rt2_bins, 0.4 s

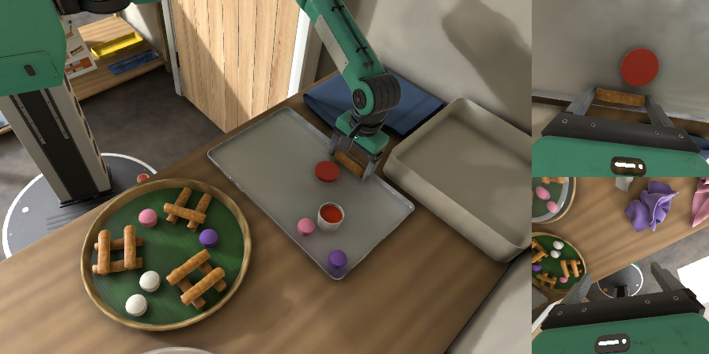R 568 -107 1052, 0 0 -100, 0 -100 0, 110. L 456 684 797, 0 -1 -100, -94 -34 0, 92. Base. Camera 889 240 1475, -54 28 -79, 38 92 6

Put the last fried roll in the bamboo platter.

0 128 128 128 128 128 128 0 128 128 127 128 128 128 51 128 128 128
